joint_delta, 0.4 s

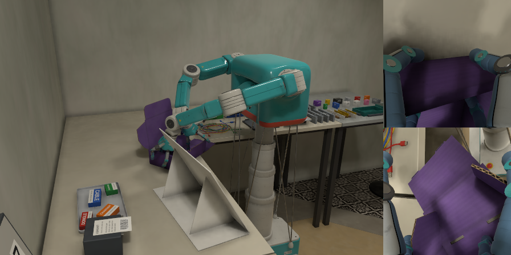R joints 89 9 -105 62 118 -94 26, 368 -69 879, -46 -39 -80, 62 50 -60, 126, tips 0 -82 118, 82 0 117, 0 84 118, -81 0 118. L joints 80 30 -96 67 92 -42 -130, 582 80 860, 25 -29 -92, 96 -2 27, 88, tips 0 45 123, 45 0 123, 0 -56 123, -45 0 123. Torso joints 489. Base. Camera 888 1508 1538, -28 -90 -34, -95 31 -1

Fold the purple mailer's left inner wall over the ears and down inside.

R486481491464503482484500t500500500i500500500m500510485r500500501 L499498503492504497491474t500500500i500500500m500517500r500500500 B500500500
